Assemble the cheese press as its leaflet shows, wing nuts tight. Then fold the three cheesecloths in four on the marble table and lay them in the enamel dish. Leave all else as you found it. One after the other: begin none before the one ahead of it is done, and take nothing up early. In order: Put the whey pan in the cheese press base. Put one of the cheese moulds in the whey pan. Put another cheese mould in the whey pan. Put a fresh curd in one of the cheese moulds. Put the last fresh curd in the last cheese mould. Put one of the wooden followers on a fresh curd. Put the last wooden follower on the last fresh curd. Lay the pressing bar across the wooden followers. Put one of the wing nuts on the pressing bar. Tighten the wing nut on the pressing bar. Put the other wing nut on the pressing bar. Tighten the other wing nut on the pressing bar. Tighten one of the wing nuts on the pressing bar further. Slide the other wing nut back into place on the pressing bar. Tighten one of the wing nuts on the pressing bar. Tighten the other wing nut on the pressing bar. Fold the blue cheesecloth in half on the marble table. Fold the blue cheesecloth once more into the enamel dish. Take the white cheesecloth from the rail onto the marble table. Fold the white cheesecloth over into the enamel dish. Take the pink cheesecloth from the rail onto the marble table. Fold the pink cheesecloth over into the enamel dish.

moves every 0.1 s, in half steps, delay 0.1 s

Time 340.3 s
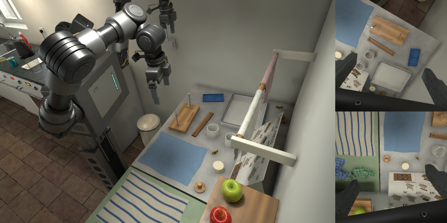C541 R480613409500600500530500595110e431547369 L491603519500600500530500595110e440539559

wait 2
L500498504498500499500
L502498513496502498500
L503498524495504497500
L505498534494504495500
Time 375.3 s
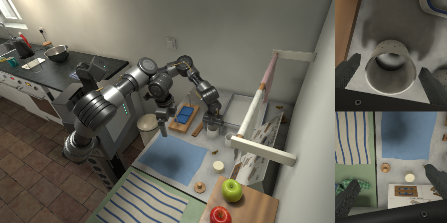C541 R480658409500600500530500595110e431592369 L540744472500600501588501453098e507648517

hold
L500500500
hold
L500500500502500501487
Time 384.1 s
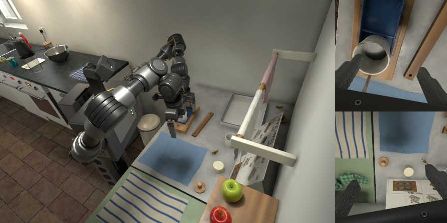C541 R490658406500600500530500595110e440592366 L503720504500600500588500453092e498632561

hold
hold
hold
L510502494
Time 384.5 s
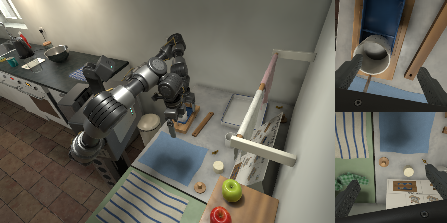C541 R489658406500600500530500595110e441592366 L502720504500600500588500453092e499632561

L520500488e504488484
L535500476e510478469
L551498464e516482457
L565500453e525494448
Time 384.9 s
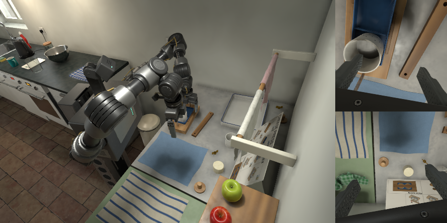C541 R489658406500600500530500595110e441592366 L507720501500600500588500453092e500630558

L574504446e529500441
L575506443e530502434
L573508439e529506427
L570510435e528508426
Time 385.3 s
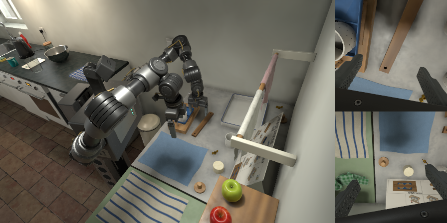C541 R489658406500600500530500595110e441592366 L523721488499600501588501453092e506630542

L568512434e527514424
L569514433e524514420
L569514433e522522419
L569514433
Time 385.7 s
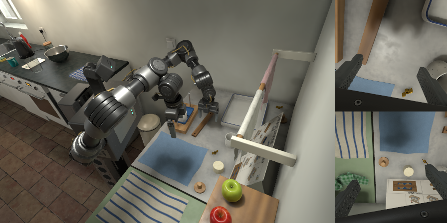C541 R489658406500600500530500595110e441592366 L535723477499600501588501453092e510632530

L567512433
L567512433
L568514432
L567516433
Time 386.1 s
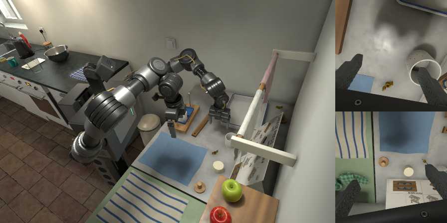C541 R489658406500600500530500595110e441592366 L551726461499600500588501453092e514638507

L564518439
L555518447
L542516459
L525514475
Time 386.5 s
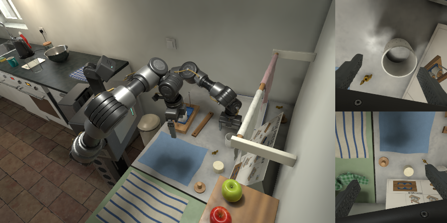C541 R489658406500600500530500595110e441592366 L562730451499600500588501453092e512646487

L514512487
hold
L503504499
hold
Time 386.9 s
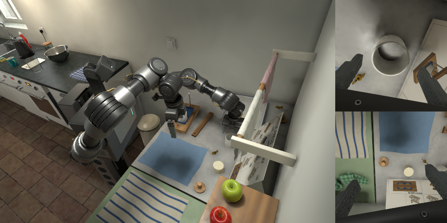C541 R489658406500600500530500595110e441592366 L564732449500600500588500453092e511649483

hold
hold
L500504500
L499512502
L499526502
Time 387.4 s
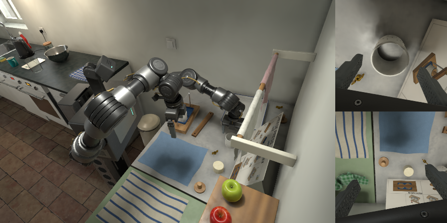C541 R489658406500600500530500595110e441592366 L564733449500600500588500453092e511650483

L499536502
L500542500
L500542500
L500532500
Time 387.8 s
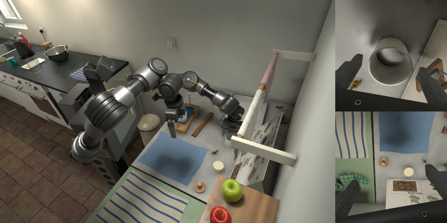C541 R489658406500600500530500595110e441592366 L564740449500600500588500453092e512655482

L497520501
L499508502
hold
L500500500
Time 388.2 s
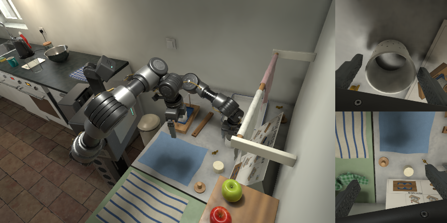C541 R489658406500600500530500595110e441592366 L563743449500600500588500453092e512657483

hold
hold
L500500500500500500491
hold
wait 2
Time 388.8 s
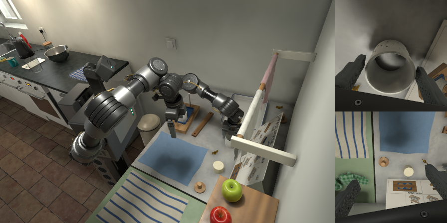C541 R489658406500600500530500595110e441592366 L564743449500600500588500453083e512657483

L498500499500500500491
hold
hold
hold
L500498500498500499497
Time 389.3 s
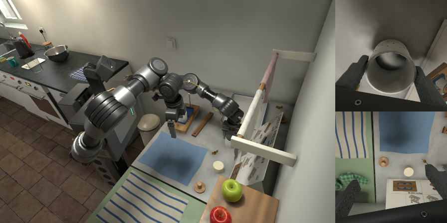C541 R489658406500600500530500595110e441592366 L563743449500600500588500453074e512657483

hold
L499500502500500500497
L500500500
hold
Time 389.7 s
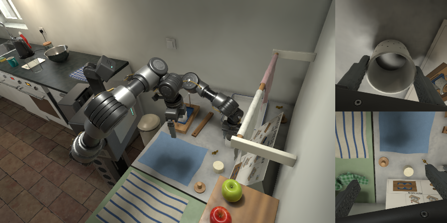C541 R489658406500600500530500595110e441592366 L563743449500600500588500453071e512656483

hold
hold
L497494501
L496484503
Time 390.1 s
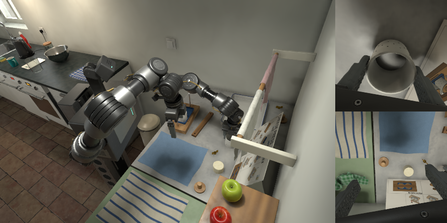C541 R489658406500600500530500595110e441592366 L563743449500600500588500453071e512656483

L494468503
L489456508500502500500
L483450520
L480452534
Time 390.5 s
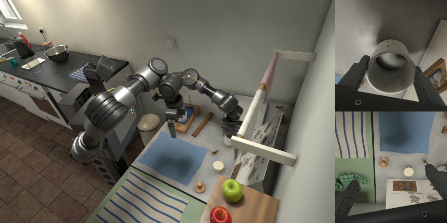C541 R489658406500600500530500595110e441592366 L561735451500600500588500452071e513649488

L473464556
L467476571
L463482582
L464486585
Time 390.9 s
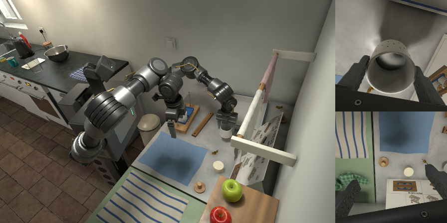C541 R489658406500600500530500595110e441592366 L555730464501600500588499452071e515642508

L462488589
L462488589
L462488589
L463488587
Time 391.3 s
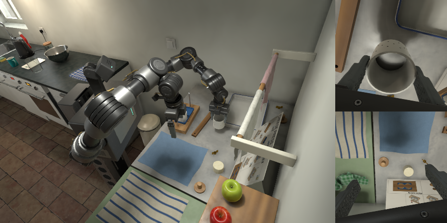C541 R489658406500600500530500595110e441592366 L548727482501600500588499452071e513639529

L463488587
L461488586
L461488583
L458490580
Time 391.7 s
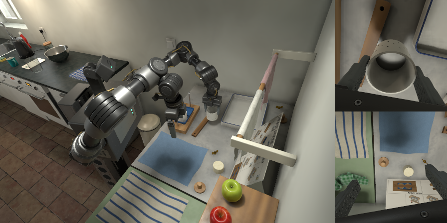C541 R489658406500600500530500595110e441592366 L540725499501600500588499452071e508638547

L454492571
L449494559e465498567
L444496547e464486556
L438498540e464482547
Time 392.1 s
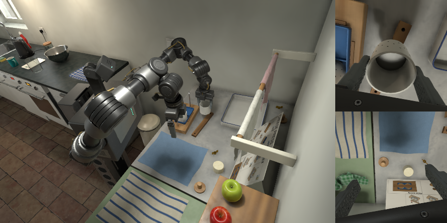C541 R489658406500600500530500595110e441592366 L532724511501600500588499452071e502638559

L437498534e467492546
L437498534e466502548
L437500534
L437500534
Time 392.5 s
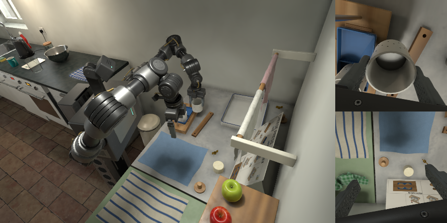C541 R489658406500600500530500595110e441592366 L520724518501600500588499452071e495636569

L438500533
L441500530
L450506521
L462510512
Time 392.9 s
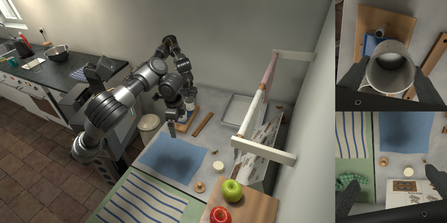C541 R489658406500600500530500595110e441592366 L506724525501600500588499452071e487640580

L476514503
L486514497
L492512494
L497506494499500502500
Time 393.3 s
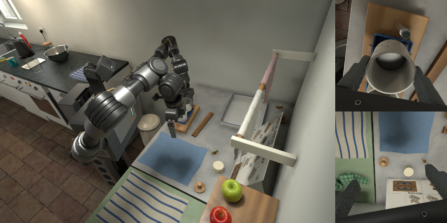C541 R489658406500600500530500595110e441592366 L503727525500600500588500452071e487642580

hold
hold
L500500500
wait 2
L498502499
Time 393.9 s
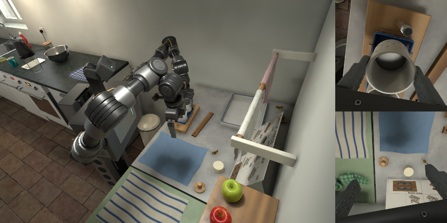C541 R489658406500600500530500595110e441592366 L503728524500600500588500452071e487642580

L498504499
L498506499501498498500
L498510499
L498514499e505500496
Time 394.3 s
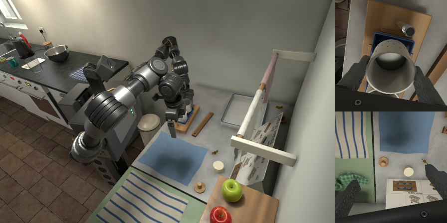C541 R489658406500600500530500595110e441592366 L502729524500600500588500453071e488642580

L500518500
L500518500
L498518499
L500512500
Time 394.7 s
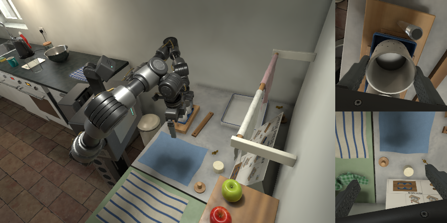C541 R489658406500600500530500595110e441592366 L502733524500600500588500453071e489643579

L500508500
hold
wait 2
L500504500500500500517
hold
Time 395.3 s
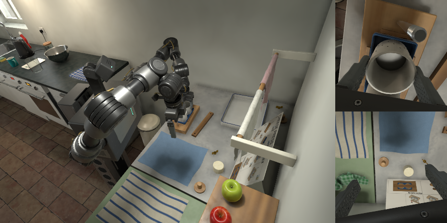C541 R489658406500600500530500595110e441592366 L502733524500600500588500453071e489644579

hold
hold
hold
hold
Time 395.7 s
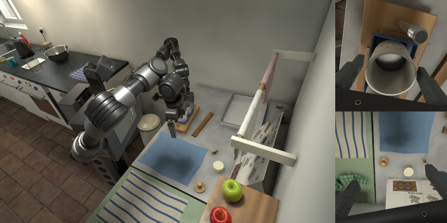C541 R489658406500600500530500595110e441592366 L502734524500600500588500453088e489644579

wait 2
L501492498
L501484498
L500468500
L498456499
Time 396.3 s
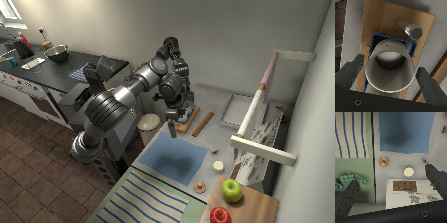C541 R489658406500600500530500595110e441592366 L502731524500600500588500453088e488643579

L498450499
L500452500
L501464498
L500476500
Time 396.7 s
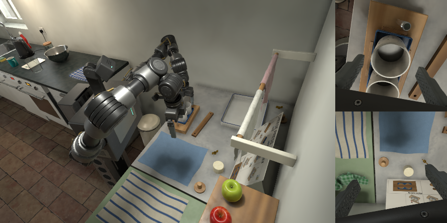C541 R489658406500600500530500595110e441592366 L502722524501600500588499453088e486639580

L500488500
hold
hold
hold
R497500496500498500500 L509500496e505492491
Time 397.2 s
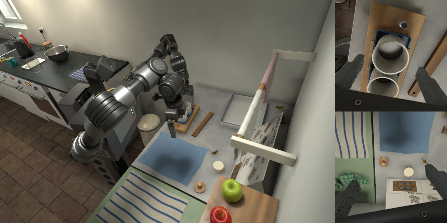C541 R489658406500600500530500595110e441592366 L502720524500600500588500453088e485638580

R493502492500494500500e486494493 L520500488e512486481
R487506482500488500500e474488484 L539500478
R481508472500482500500e466484478 L553500469
R475508466500476500500e463484471 L567500458
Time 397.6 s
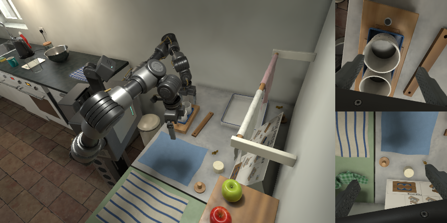C541 R487659403500600500523500597110e437590363 L509720520500600500588500453088e489635575

R472510463500472500500e458484469 L572502450502500501500
R471512460500472500500e458486469 L562504438
R471512460500472500500e461490466 L548504426
R470510462500472500500e468498463 L530506417
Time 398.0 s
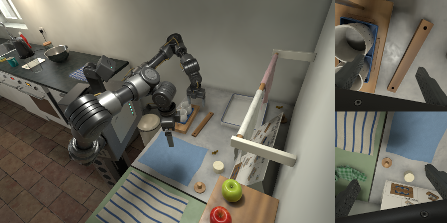C541 R481661395500600500503500600110e428587357 L522721508499600501588501453088e499632560

R470510462502472501500e472502463 L521506409498500499500
R470510462500472500500 L514508405
R471510460500472500500 L513508403
R471512460500472500500 L513508403
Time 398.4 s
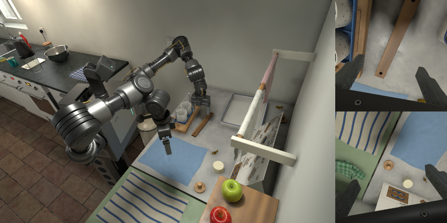C541 R476663389501600500486500599110e424588351 L525722492499600500588501453088e505632548

R471512460499472502500 L513508403500500500497
R470510462499472502500 L513508403500500500497
R470510462500472500500 L512508405
R470510462500472500500 L512506405e510502408
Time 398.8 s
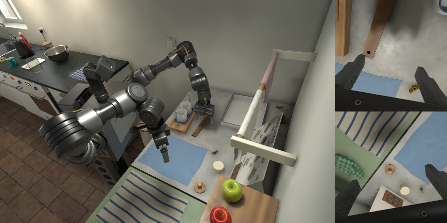C541 R470665380500600500464500593110e417590342 L528724470499600501588501453085e512633524

R470512462500472500500 L509508405e506502408
R470510462500472500500 L510508404
R470510462500472500500 L513508403
R470512462500472500500e466506475 L513508403
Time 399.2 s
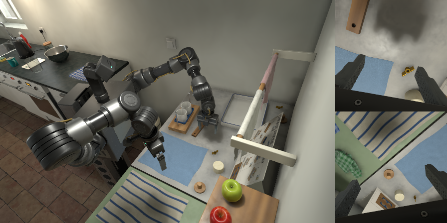C541 R464668372500600500447500585110e410592335 L530726451499600501588501453085e512635505

R470512462499472502500 L513508403
R470510462500472500500 L512508405
R470510462500472500500 L512508405
R471512460500474500500 L512508405
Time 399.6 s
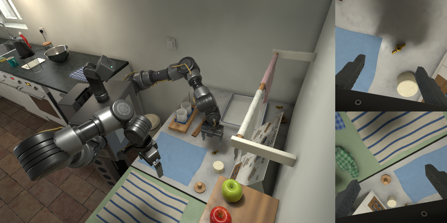C541 R458670364500600501431500572110e403594329 L532727431499600501588501453085e509639485

R471512460500474500500 L512510405
R472510463500472500500 L513512412
R471510464497472501500 L511516420499500497497
R474510468497474501500 L508520438
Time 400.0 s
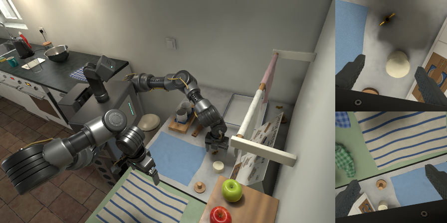C541 R452672356500600501419500558110e397598324 L535730413499600501588501453084e501645464

R476508472500478500500 L506524458
R484506478500486500500 L506522480
R491504486500490500500e486502497 L504518493
R496500495e494496503
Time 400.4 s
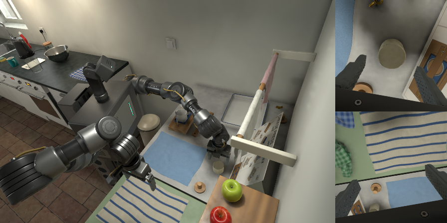C541 R449674351500600501412500548110e393600321 L535734407500600501588501453082e496651455

hold
hold
hold
hold
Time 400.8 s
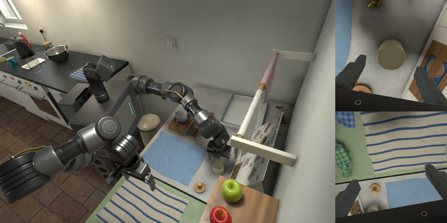C541 R448674352500600500412500547110e393600321 L536734408500600501588500453082e497651456

L500504500
L500510500
L500520500
R500500500 L500528500
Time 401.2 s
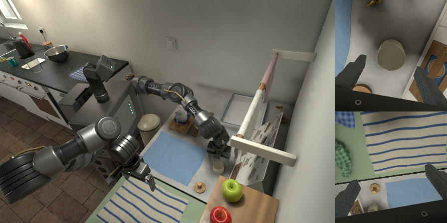C541 R448674352500600500412500547110e393600321 L536736408500600500588500453082e497653455

L500536500
L500538500
L498536499
L498532499498502499500
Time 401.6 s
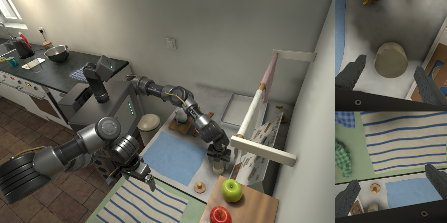C541 R449674351500600500412500547110e393600321 L536743408500600501588501453082e497657455

L500522500
L502514501
hold
hold
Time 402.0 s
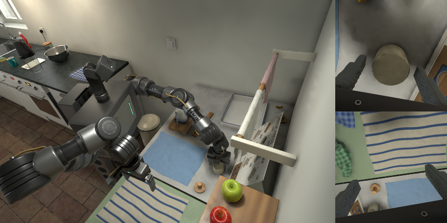C541 R449674351500600500412500547110e393600321 L536747407500600500588500452082e497660455

L500500500
hold
hold
L500500500500500500490
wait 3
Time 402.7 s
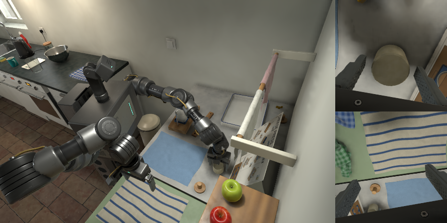C541 R449674351500600500412500547110e393600321 L536747407500600500588500452081e497660455

hold
hold
L500500500500500500488
hold
hold
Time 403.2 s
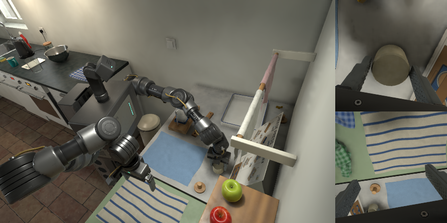C541 R449674351500600500412500547110e393600321 L536747407500600500588500452059e497660455

hold
hold
hold
L500500500500500500495
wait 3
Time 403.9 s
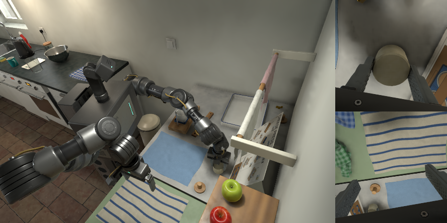C541 R448674351500600500412500547110e393600321 L536747407500600500588500452056e497660455

hold
hold
L499500502500500500496
hold
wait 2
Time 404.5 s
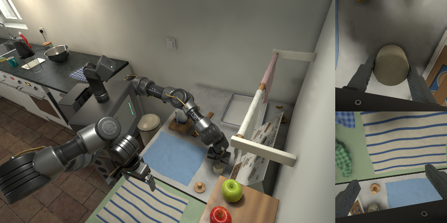C541 R449674351500600500412500547110e393600321 L536747407500600500588500452053e497660455

L500500500
hold
hold
L499492502
